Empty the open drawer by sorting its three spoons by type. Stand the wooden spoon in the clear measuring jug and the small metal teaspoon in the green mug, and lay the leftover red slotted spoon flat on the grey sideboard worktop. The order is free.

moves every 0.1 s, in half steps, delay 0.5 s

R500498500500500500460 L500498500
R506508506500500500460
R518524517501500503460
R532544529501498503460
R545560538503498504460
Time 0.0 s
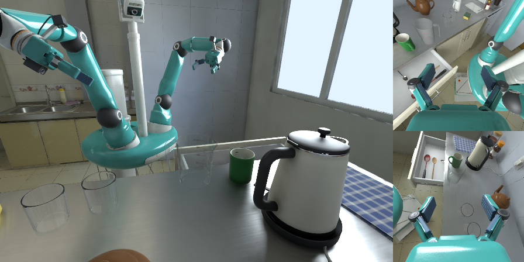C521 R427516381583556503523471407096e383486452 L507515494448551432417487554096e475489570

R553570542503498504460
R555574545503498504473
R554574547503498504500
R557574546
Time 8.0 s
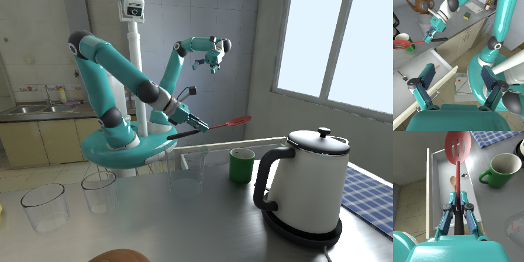C521 R506561417579558519509520402008e403492432 L507515494448551432417487554096e476489570

R453472406500522504500
R456478404499522506500
R460488401499522506500
R469502397501524507500
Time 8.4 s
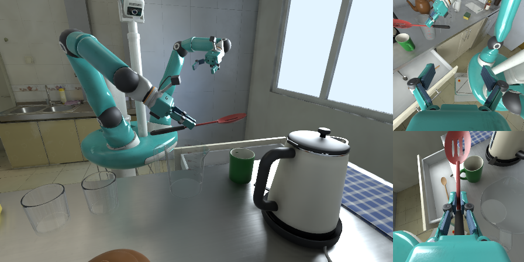C521 R493550397579561509494521402008e394490434 L507515494448551432417487554096e476489570

R479516396500526509500
R497532401498526508500
R511548408496522507500
R525564420495518509500
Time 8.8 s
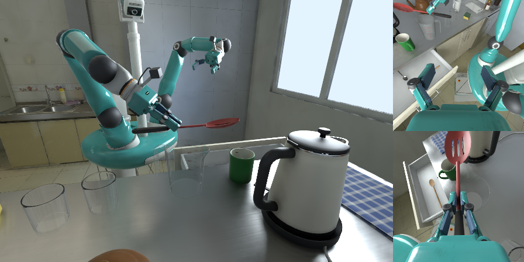C521 R483546376577564496478521405008e393492432 L507515494448551432417487554096e476489570

R532574431497516510500
R534582441497512510500
R532584449494508511500
R525582454494504511500
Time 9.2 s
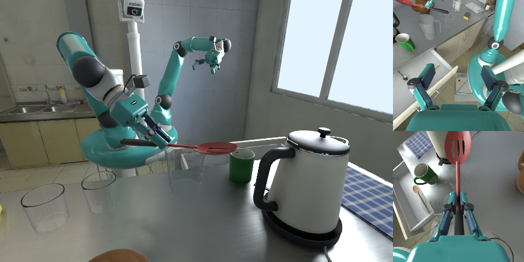C521 R481553355571569483460518410008e399497422 L507515494448551432417487554096e476489570

R519576460495502509500
R513558471494502506500
R510538481495502504500
R505516491
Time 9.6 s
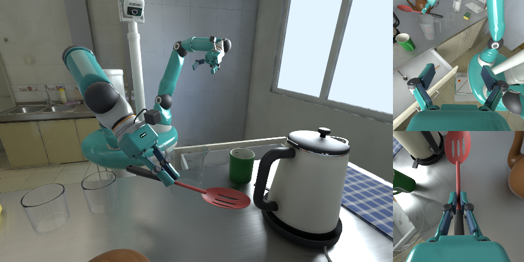C521 R487570341563574475451513414008e409507411 L507515494448551432417487554096e476489570

hold
hold
hold
hold
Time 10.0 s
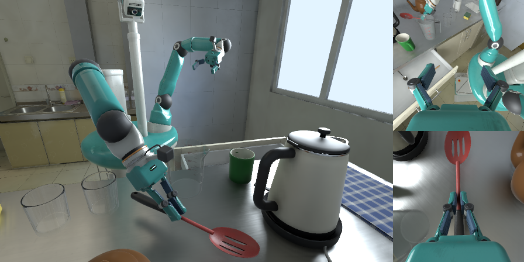C521 R490583334559576472449508414008e415514406 L507515494448551432417487554096e476489570

R499510502
R499522502
R499528502
R499524502
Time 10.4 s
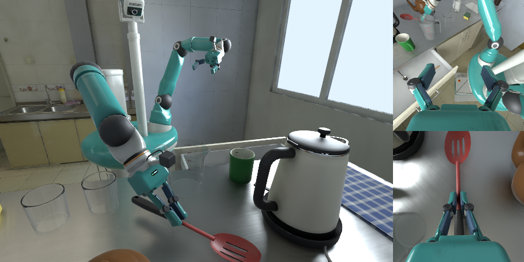C521 R490584334558576472449507414008e416516405 L507515494448551432417487554096e476489570

R499518502
R497510501
hold
R499498502503500499518
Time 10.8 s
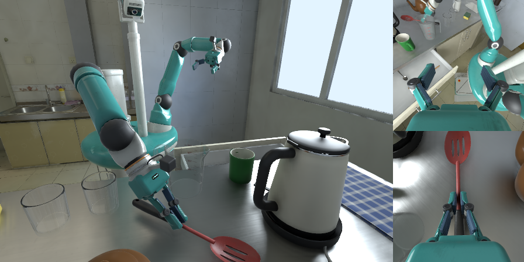C521 R491588334558576472449507414008e416517404 L507515494448551432417487554096e476489570

hold
R500498500500500500500
hold
hold
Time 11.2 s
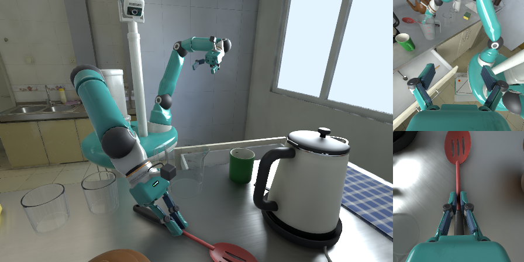C521 R490592334558576472449507414008e416518403 L507515494448551432417487554096e476489570

hold
hold
hold
R494484503
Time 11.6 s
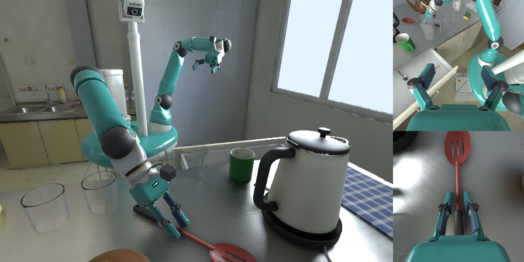C521 R490592334558576472449508414026e417518403 L507515494448551432417487554096e476489570

R487468507
R478450511498500499500
R472440514499498497500
R464426521496496495500
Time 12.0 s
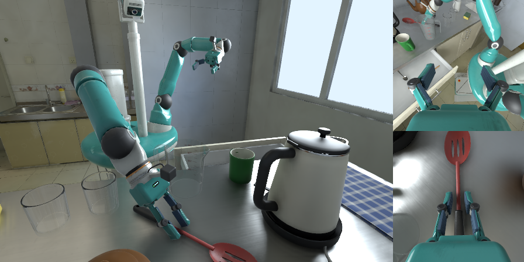C521 R491592334558576472449508414026e417518403 L507515494448551432417487554096e476489570

R457418529493494492500
R451414540490492488500
R448418550490490488506
R448424558490488490500
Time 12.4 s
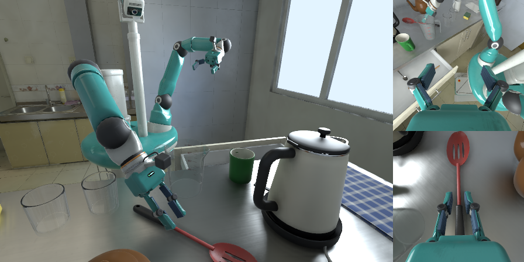C521 R486583336559576472450507414026e412512407 L507515494448551432417487554096e476489570

R454430568488486489500
R464438580487484491500
R472448590489482492500
R487460597492480494500
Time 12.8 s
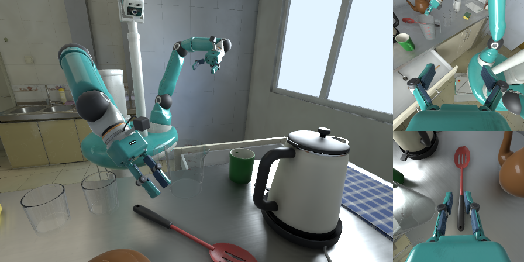C521 R476565344566569470455505411027e400500418 L507515494448551432417487554096e476489570

R500470602493480496500
R513482607496480500500
R522494607497478501500
R531506603501478503500
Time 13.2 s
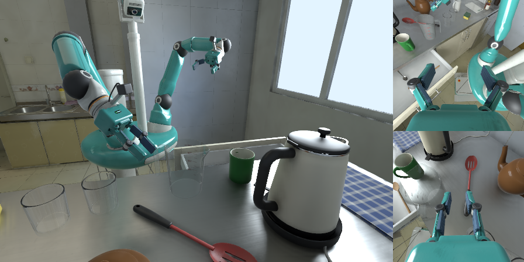C521 R468552361574561472465499406032e389491434 L507515494448551432417487554096e476489570

R539516600503476504500
R547528594504476505500
R552538585506476506500
R557550576507476508500
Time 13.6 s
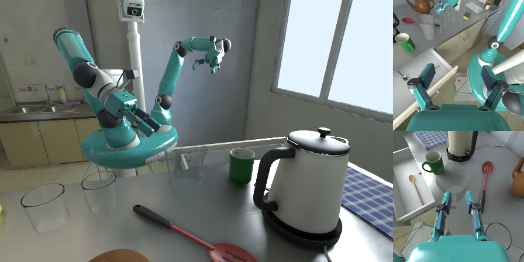C521 R469548381578559479477496403032e383488444 L507515494448551432417487554096e476489570

R561558569507476508500
R561564560508478506500
R560568553509480505500
R560572548507482504500
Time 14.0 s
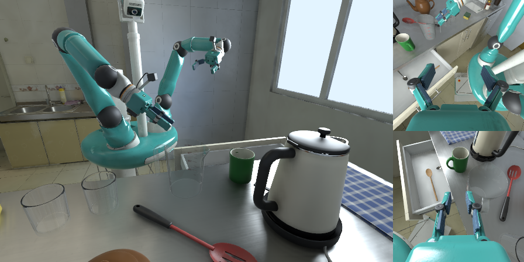C521 R478553402579561493493497400032e380488447 L507515494448551432417487554096e476489570

R560576546504484505500
R556580544503486504500
R555582541502490501500
R554582538499492502500
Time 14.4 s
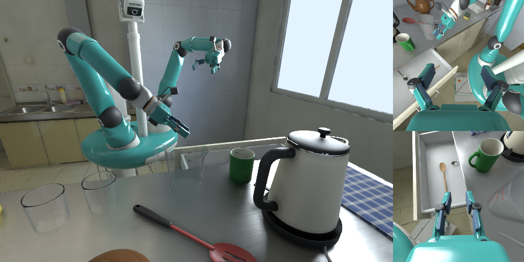C521 R493568417574566511512503401032e395490436 L507515494448551432417487554096e476489570

R551584536498494504500
R549586535495496504500
R547586534493496505500
R544580533492498507500
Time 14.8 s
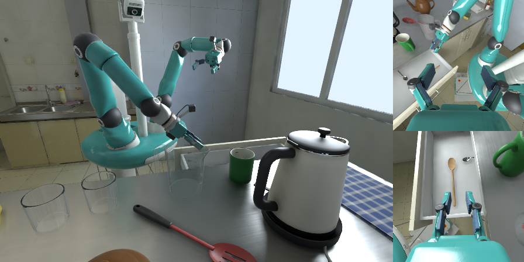C521 R505586427571568520522506403032e414496427 L507515494448551432417487554096e476489570

R538572527492500507500
R525556520493500505500
R516538513494500503500
R509518505
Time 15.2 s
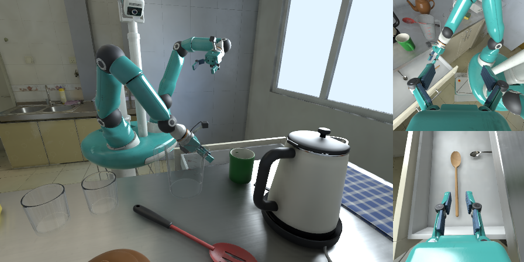C521 R516604435567571521526504403032e433506423 L507515494448551432417487554096e476489570

hold
hold
hold
R503516499499502502500
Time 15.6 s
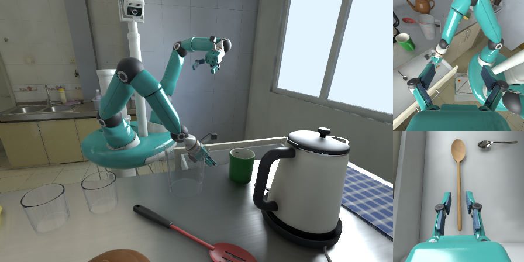C521 R522617440564575518526500403032e445514424 L507515494448551432417487554096e476489570

R509534500
R512538502
R514532503
R512524504
R508516502
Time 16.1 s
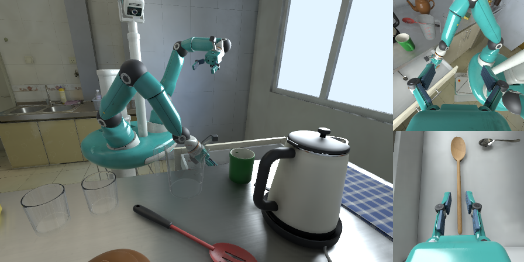C521 R523618440564575517526500403032e447515424 L507515494448551432417487554096e476489570

R504506500
R500500500
hold
hold
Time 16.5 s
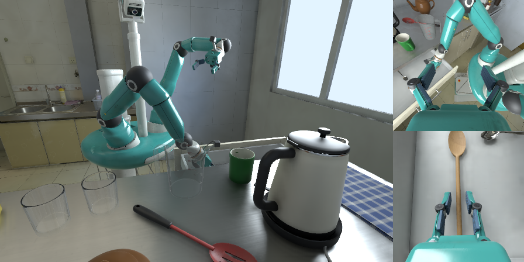C521 R526627440564575516525500403032e452521424 L507515494448551432417487554096e476489570

R499500502500500500468
hold
hold
hold
hold
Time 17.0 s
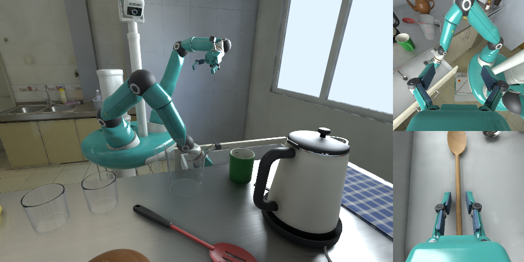C521 R526628440564575516525500403032e453522424 L507515494448551432417487554096e476489570

hold
hold
hold
hold
hold
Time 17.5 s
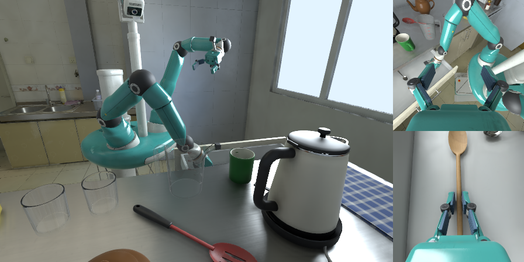C521 R526628441564575517525500403011e453522424 L507515494448551432417487554096e476489570

R496484498
R493468496499500502500
R490448497496500500500
R487432495493498501500
R483414489488496501500
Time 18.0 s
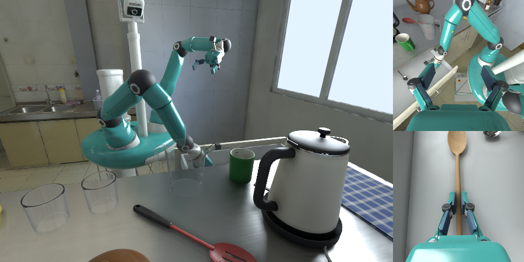C521 R526628441564575516525500403011e453522424 L507515494448551432417487554096e476489570

R483404482485496503500
R481400476480494503500
R479398471478492502500
R478398465476492503500
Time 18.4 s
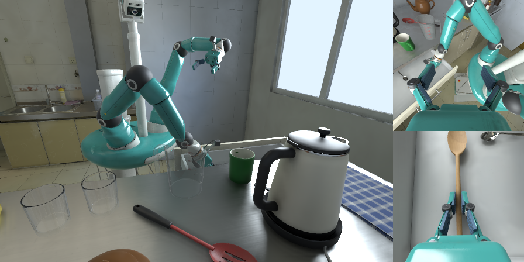C521 R525621440563576515525498403011e447515426 L507515494448551432417487554096e476489570

R476400460475490505500
R473404456473488504500
R471406453471488503500
R469408447472490505500
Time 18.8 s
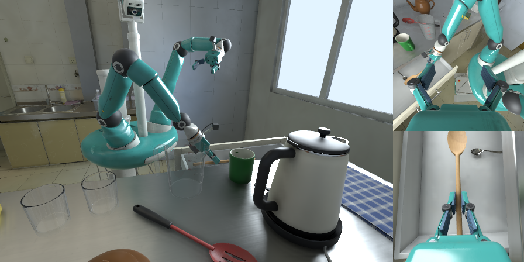C521 R521603436562578509528488405011e437504429 L507515494448551432417487554096e476489570

R468410445472488505500
R467412444472486505500
R466412441473486508500
R464414440475488509500
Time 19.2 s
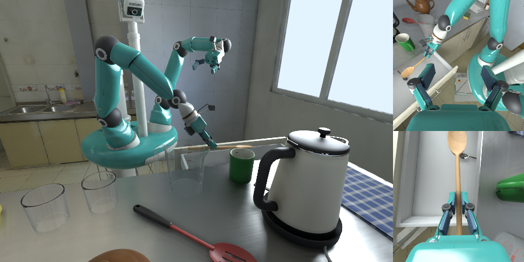C521 R515580427559580497537469412011e418493434 L507515494448551432417487554096e476489570

R465416438475486509500
R463418437474486511500
R462420436474486511500
R461422434475484514500
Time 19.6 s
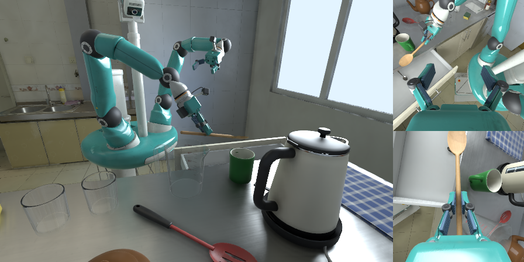C521 R508561415557581486547454425011e407490437 L507515494448551432417487554096e476489570

R459424433475484516500
R457428432475484516500
R455430431474482518500
R455436431475482521500
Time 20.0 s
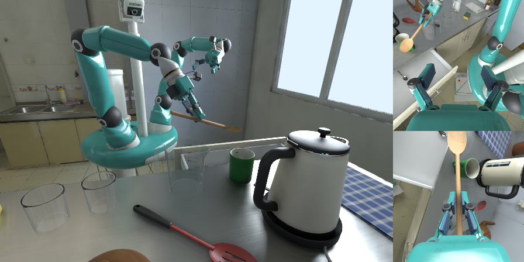C521 R500543401553582476558445440011e401489438 L507515494448551432417487554096e476489570

R457444432476482523500
R460452435478484524500
R461460438480484525500
R466472445481486524500
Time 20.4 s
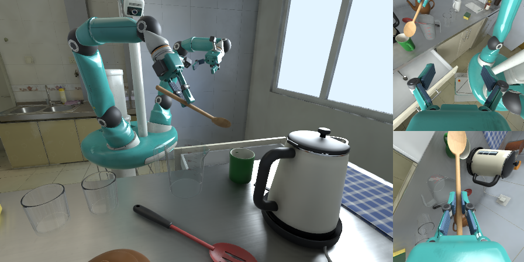C521 R491527386547582467571443459011e400489437 L507515494448551432417487554096e476489570

R470482454483488523500
R479490468488490518500
R486494479492494511500
R492494489494498506500
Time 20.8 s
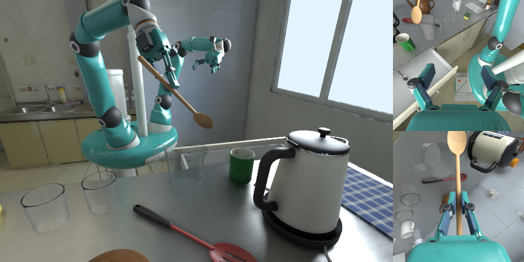C521 R482516372537583459585452478011e405491434 L507515494448551432417487554096e476489570

hold
hold
hold
R503518504
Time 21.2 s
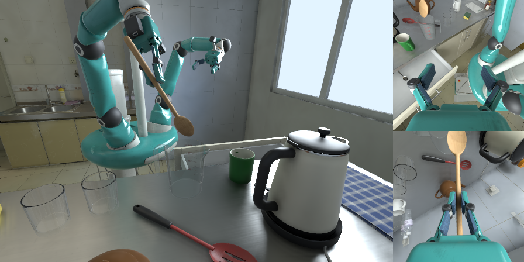C521 R476513363528584454593464491011e408492432 L507515494448551432417487554096e476489570

R505542507
R509564509
R508576511501498498500
R509580514
